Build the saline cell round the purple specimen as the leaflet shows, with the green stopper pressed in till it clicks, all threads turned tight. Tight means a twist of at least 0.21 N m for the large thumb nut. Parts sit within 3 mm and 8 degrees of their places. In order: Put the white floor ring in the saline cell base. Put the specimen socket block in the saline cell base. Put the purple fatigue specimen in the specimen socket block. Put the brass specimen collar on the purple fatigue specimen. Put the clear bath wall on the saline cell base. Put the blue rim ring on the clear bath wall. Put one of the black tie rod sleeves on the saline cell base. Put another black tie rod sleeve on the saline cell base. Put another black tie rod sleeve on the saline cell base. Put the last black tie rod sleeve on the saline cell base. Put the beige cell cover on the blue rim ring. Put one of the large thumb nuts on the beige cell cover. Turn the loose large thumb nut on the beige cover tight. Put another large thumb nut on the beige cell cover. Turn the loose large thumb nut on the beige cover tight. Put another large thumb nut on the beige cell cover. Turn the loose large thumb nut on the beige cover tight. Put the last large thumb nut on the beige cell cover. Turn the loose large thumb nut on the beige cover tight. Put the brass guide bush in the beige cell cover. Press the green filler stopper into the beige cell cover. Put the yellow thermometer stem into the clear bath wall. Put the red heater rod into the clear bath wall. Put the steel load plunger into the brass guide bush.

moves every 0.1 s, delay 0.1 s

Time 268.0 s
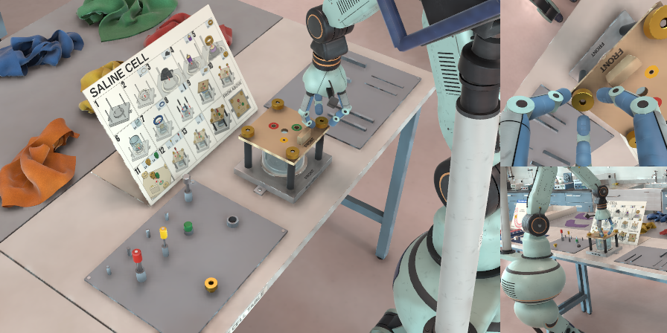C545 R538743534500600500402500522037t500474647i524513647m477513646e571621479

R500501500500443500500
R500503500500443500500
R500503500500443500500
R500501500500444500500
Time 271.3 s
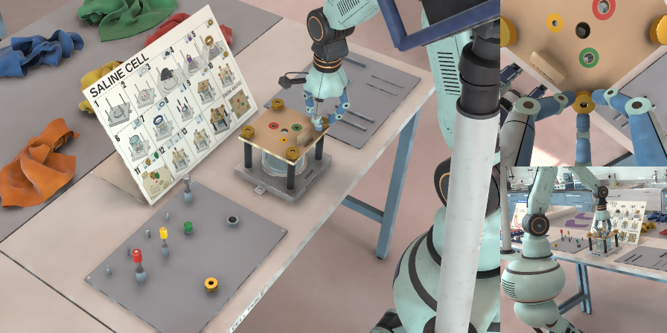C545 R538744533500600500558500582025t500480647i518510646m482510646e571621479

R499499502500557500500
R499499502500558500500
R499499502501558500500
R500499501501559500500
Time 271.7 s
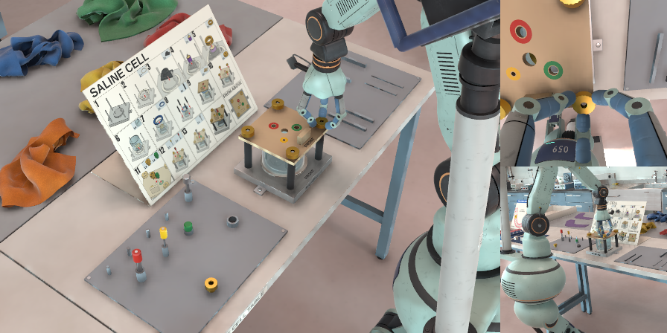C545 R538744533500600500600500509025t500480646i518510646m482510647e571621479

R500499501501558501500i491493495m512496494
R500499502501558501500
R500499502500553500500
R500499501500534500500
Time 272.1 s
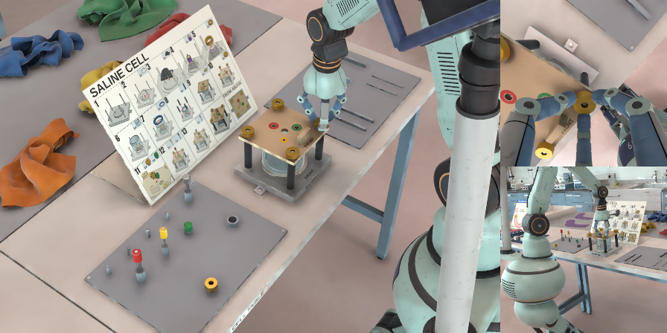C545 R538744534500600500573500431025t500481646i519510647m483511646e571621479

hold
R501499501
R501499501500500500500i488493495
Rt500506497i491495496m508496496
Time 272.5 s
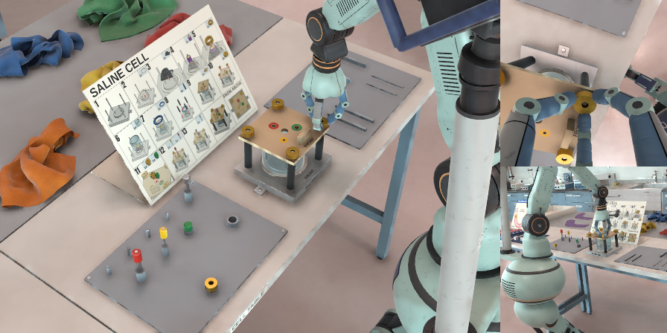C545 R538744534500600500565500424025t500481646i519510647m483511646e571621479

R501499501500498500500t500502499i497498499m503499499
R501499501500494500500t500499500i501500500m499501500
R501499501500487500500t500497500i503501500m498502500
R500499501500478500500t500495500i505502500m497502500
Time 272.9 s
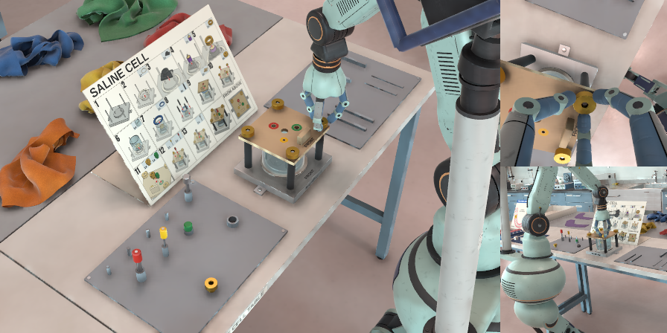C545 R538744534500600500571500430028t500479646i520511647m481512646e571621479

R500499500500463500500i504502500
R500500500500450499500i502501500m498501500
R500500500500444500500t500498500i500501500
R500500500500443500500m499500500
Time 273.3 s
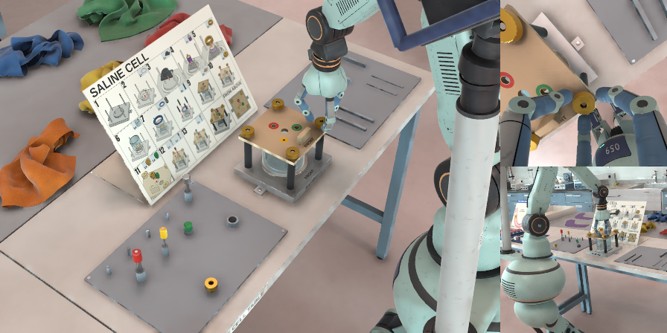C545 R538744534500600500600500491035t500475646i524512647m478514646e571621479

R501500500500443500500
R500500500500443500500t500499500
R500500500500442500500m499500500
R500500500500443500500
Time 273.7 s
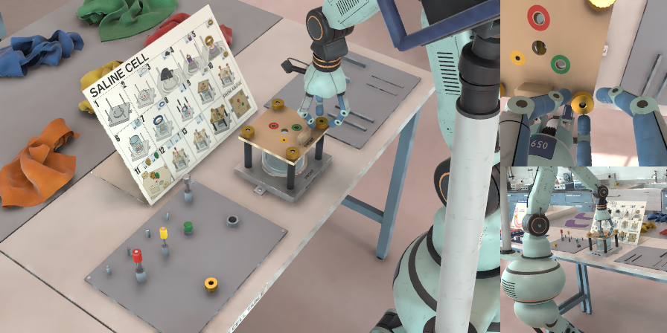C545 R538744534500600500571500570036t500474646i523513647m478513646e571621479

R500500500500444500500
R500500500500444500500
R500500500500443500500
R500500500500443500500
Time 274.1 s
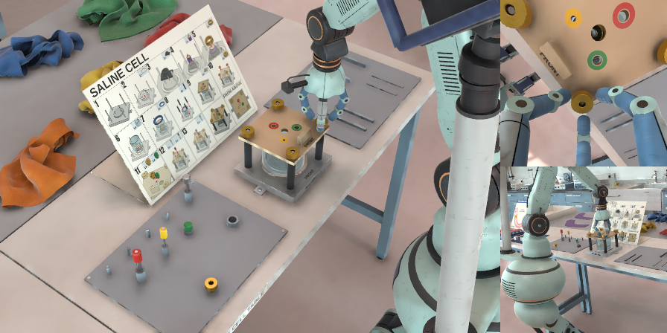C545 R538744534500600500483500599037t500474646i523513647m477513647e571621479

R500498500500442499500
R500497500500442499500
R500498500500443500500
R500500500500443500500
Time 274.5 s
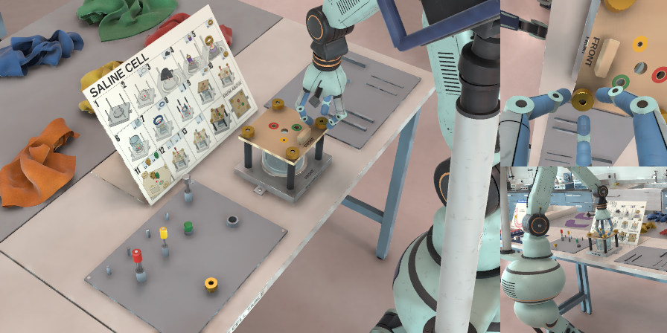C545 R538743534500600500420500560037t500474646i523513647m477513647e571620478

R500500500500443499500
R500500500500442499500
R500501500500442500500
R500503500500443500500
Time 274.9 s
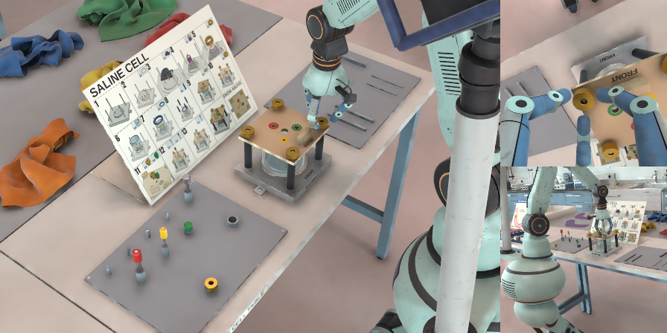C545 R538743534500600500402500479037t500474646i523513647m477513647e571620479

R500503500500443500500
R500501500500442499500
R500500500500444499500
R500500500500447500500
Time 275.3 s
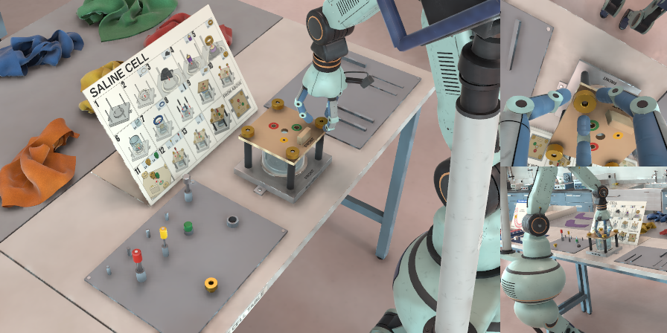C545 R538744534500600500452500412037t500474646i523513647m477513647e571621479

R500501500500466500500
R500500500500488500500
hold
hold
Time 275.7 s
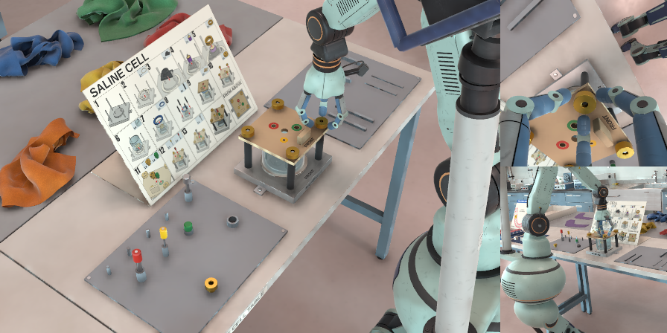C545 R538744534500600500481500402037t500474646i523513647m477513647e571621479

R500500500500502500500t500504500i495498500m504497500
R500500500500505500500
R500500500500510500500t500504500i495498500
R500500500500517500500t500504500i495497500m504498500
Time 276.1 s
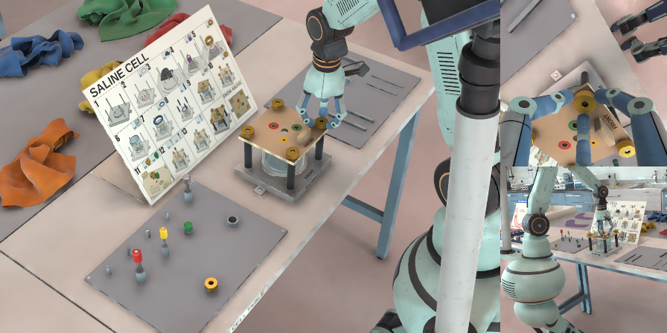C545 R538744534500600500473500404029t500477646i520511647m480511647e571621479

R500500500500533500500t500504500i499500499m504498500
R500500500500549500500t500504500m501500500
R499500500500556500500t500501500i494498498m503498499
R499500500500558500500t500504498i490495497m506496497
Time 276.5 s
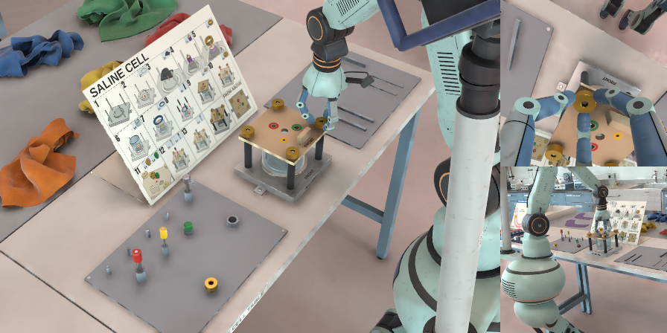C545 R538744534500600500420500440027t500480647i520511647m482511647e571621479

R500500500500558500500t500507496i486492494m510493494
R500500500500559500500t500509496i486493494m510494495
R500500500500559500500
R500500500500558501500
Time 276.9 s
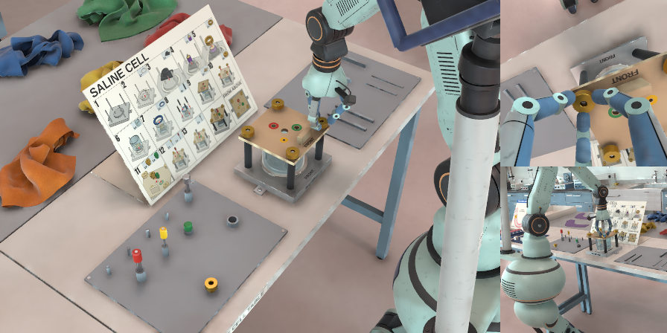C545 R538744534500600500402500522024t500479646i518509647m483509646e571621479

R500500500500558501500
R499500500500558500500i488494495
R499500501500557500500
R499500501500558500500
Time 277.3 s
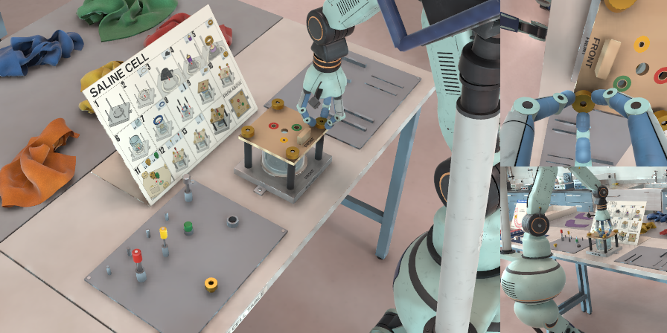C545 R538744534500600500454500589024t500479646i518509647m483509646e571621479

R499500500500558500500
R499500500500559500500
R499500501501557500500t500509496i490493495
R499500501501557500500
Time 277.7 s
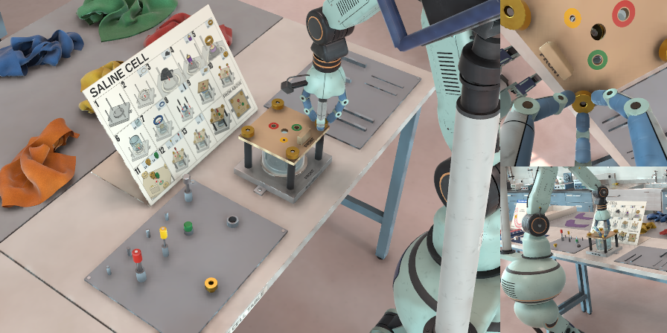C545 R538744534500600500538500593024t500479646i517509647m482509646e571621479

R499500501500559500500
R499500501500559501500
R499500501501558501500
R499499501501557500500
